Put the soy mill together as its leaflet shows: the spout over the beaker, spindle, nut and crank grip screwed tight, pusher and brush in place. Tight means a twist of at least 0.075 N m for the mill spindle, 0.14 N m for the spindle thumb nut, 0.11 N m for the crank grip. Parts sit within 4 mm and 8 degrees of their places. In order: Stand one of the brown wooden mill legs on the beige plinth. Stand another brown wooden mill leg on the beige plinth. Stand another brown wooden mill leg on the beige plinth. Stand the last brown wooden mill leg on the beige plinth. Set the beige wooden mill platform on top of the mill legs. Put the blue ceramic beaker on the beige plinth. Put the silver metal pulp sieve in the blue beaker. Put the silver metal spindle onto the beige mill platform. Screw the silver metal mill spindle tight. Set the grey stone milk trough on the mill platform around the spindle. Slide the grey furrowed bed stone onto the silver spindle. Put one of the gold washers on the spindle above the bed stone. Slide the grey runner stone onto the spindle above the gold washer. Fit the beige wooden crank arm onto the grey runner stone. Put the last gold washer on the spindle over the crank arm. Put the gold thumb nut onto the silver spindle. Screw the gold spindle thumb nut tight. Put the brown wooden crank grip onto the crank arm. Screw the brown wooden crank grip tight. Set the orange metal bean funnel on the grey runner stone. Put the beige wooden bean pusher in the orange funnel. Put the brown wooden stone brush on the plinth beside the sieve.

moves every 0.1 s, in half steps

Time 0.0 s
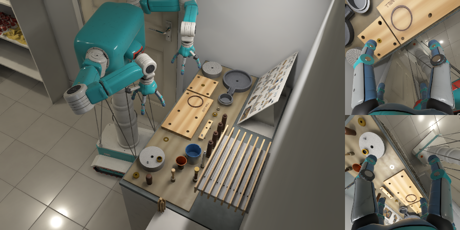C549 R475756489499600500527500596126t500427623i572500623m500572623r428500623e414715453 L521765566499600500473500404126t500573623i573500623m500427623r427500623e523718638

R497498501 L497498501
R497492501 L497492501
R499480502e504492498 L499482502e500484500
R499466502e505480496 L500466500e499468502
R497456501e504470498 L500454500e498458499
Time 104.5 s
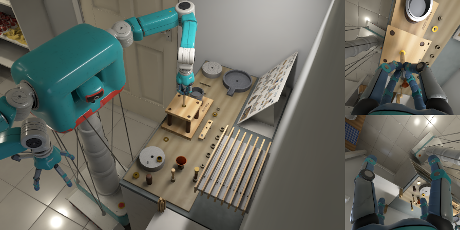C549 R404729382499600501561500580126t500427623i572500623m500572623r428500623e336694369 L517758508501600501579499561006t500510622i509500623m500490623r490500623e517700579

Li471500476r529500477
L500496500500508500500t500481487i471500477
L500496500500548500500
L499496502500590500500e499498502
L497498501502610501500
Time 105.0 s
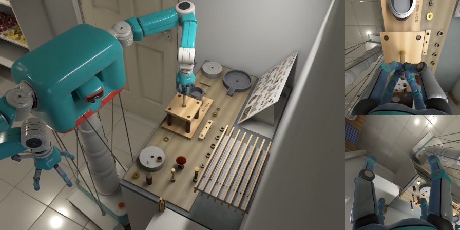C549 R404729382499600501561500580126t500427623i572500623m500572623r428500623e336694369 L517758508501600501598499520006t500510622i509500623m500490623r490500623e517700579

L498498499502612501500
L500498500500612500500
L499498502500614500500
L499498502500614500500e499496502
L498498499500612500500
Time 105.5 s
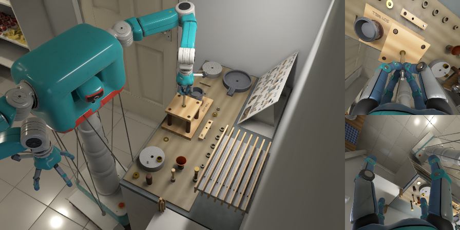C549 R404728382499600501561500580126t500427623i572500623m500572623r428500623e336694369 L518758508501600500564500423006t500510622i509500623m500490623r490500623e517700579

L498498499500612500500
L498498499502614501500
L499498502502614501500
L499498502500612500500
L497498501500612500500
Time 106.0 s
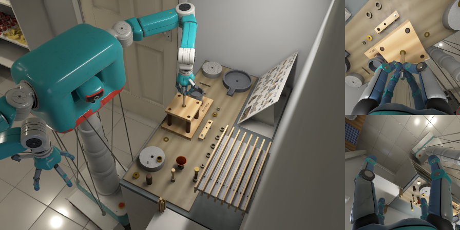C549 R404729382499600501561500580126t500427623i572500623m500572623r428500623e336694369 L517758508501600500463501407006t500510622i509500623m500490623r490500623e517701579

L497498501500614500500e499498497
L497498501500614500500
L497498501500614500500
L499498502502612501500
L499498502502612501500
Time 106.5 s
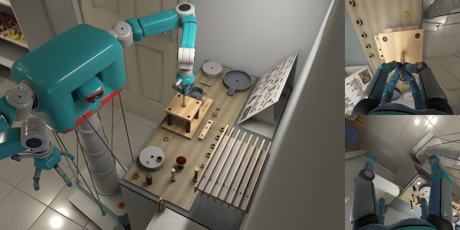C549 R404728382499600501561500579126t500427623i572500623m500572623r428500623e336694369 L517758508501600500401501489006t500510622i509500623m500490623r490500623e517702579

L497498501500614500500
L497498501500614500500e500498500
L499498502502612501500
L499498502502612501500
L499498502500614500500
